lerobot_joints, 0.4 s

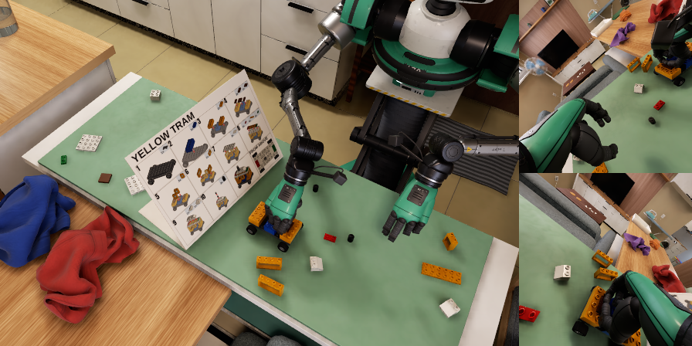R joints 66 21 -51 75 30 -74 40, 671 -101 64, 1 1 -100, 100 -1 1, 0, tips 17 40 106, 20 51 106, 6 43 74, -10 40 66, -21 39 59. L joints 97 48 -87 105 58 -70 59, 577 139 146, 1 -1 -100, -100 6 -1, 39, tips 15 -20 125, 24 -74 126, 6 -74 126, -10 -40 66, -21 -39 59. Torso joints 218. Base. Camera 1201 142 1017, -53 -33 -78, -53 85 0
{"right_j1.pos": 66.1, "right_j2.pos": 20.7, "right_j3.pos": -51.0, "right_j4.pos": 75.1, "right_j5.pos": 29.6, "right_j6.pos": -74.3, "right_j7.pos": 40.3, "right_grip.pos": 0, "right_thumb_x.pos": 17.2, "right_thumb_y.pos": 40.1, "right_thumb_z.pos": 105.6, "right_index_x.pos": 19.6, "right_index_y.pos": 51.1, "right_index_z.pos": 106.4, "right_middle_x.pos": 6.1, "right_middle_y.pos": 43.3, "right_middle_z.pos": 74.0, "right_ring_x.pos": -9.9, "right_ring_y.pos": 40.3, "right_ring_z.pos": 66.0, "right_little_x.pos": -21.4, "right_little_y.pos": 39.2, "right_little_z.pos": 59.2, "left_j1.pos": 97.1, "left_j2.pos": 48.4, "left_j3.pos": -86.8, "left_j4.pos": 105.4, "left_j5.pos": 58.4, "left_j6.pos": -70.4, "left_j7.pos": 58.7, "left_grip.pos": 41, "left_thumb_x.pos": 15.0, "left_thumb_y.pos": -19.5, "left_thumb_z.pos": 124.7, "left_index_x.pos": 24.0, "left_index_y.pos": -73.8, "left_index_z.pos": 125.6, "left_middle_x.pos": 6.1, "left_middle_y.pos": -73.9, "left_middle_z.pos": 125.5, "left_ring_x.pos": -9.7, "left_ring_y.pos": -40.2, "left_ring_z.pos": 65.8, "left_little_x.pos": -21.4, "left_little_y.pos": -39.4, "left_little_z.pos": 59.5, "t1.pos": 217.7, "forward.pos": 0.0, "left.pos": 0.0, "turn_left.pos": 0.0}

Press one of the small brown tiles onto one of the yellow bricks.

{"right_j1.pos": 66.0, "right_j2.pos": 20.6, "right_j3.pos": -51.1, "right_j4.pos": 74.9, "right_j5.pos": 29.7, "right_j6.pos": -74.6, "right_j7.pos": 40.2, "right_grip.pos": 0, "right_thumb_x.pos": 18.2, "right_thumb_y.pos": 48.2, "right_thumb_z.pos": 100.8, "right_index_x.pos": 20.6, "right_index_y.pos": 43.2, "right_index_z.pos": 102.5, "right_middle_x.pos": 6.2, "right_middle_y.pos": 43.3, "right_middle_z.pos": 68.5, "right_ring_x.pos": -9.8, "right_ring_y.pos": 40.3, "right_ring_z.pos": 60.8, "right_little_x.pos": -20.1, "right_little_y.pos": 39.7, "right_little_z.pos": 55.0, "left_j1.pos": 97.2, "left_j2.pos": 48.3, "left_j3.pos": -86.8, "left_j4.pos": 105.3, "left_j5.pos": 58.5, "left_j6.pos": -70.4, "left_j7.pos": 58.6, "left_grip.pos": 41, "left_thumb_x.pos": 15.0, "left_thumb_y.pos": -20.2, "left_thumb_z.pos": 123.9, "left_index_x.pos": 24.2, "left_index_y.pos": -74.2, "left_index_z.pos": 125.1, "left_middle_x.pos": 6.1, "left_middle_y.pos": -74.1, "left_middle_z.pos": 124.9, "left_ring_x.pos": -9.7, "left_ring_y.pos": -40.2, "left_ring_z.pos": 65.9, "left_little_x.pos": -21.3, "left_little_y.pos": -39.4, "left_little_z.pos": 59.6, "t1.pos": 217.3, "forward.pos": 0.1, "left.pos": -0.2, "turn_left.pos": 0.0}
